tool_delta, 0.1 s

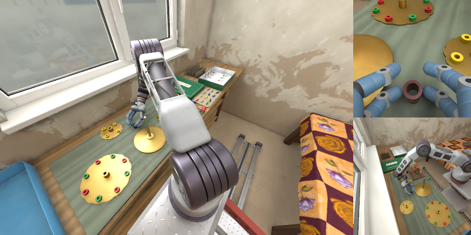R -277 575 510, -24 57 -79, -96 0 29, 29, tips 18 -22 147, 18 23 147, -18 23 147, -18 -23 147. Base. Head -53 45. Camera 623, 0 71 71, 100 0 0

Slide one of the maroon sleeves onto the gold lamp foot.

R500500500500500500491t500505500i500495500m500495500r500505500 B500500500
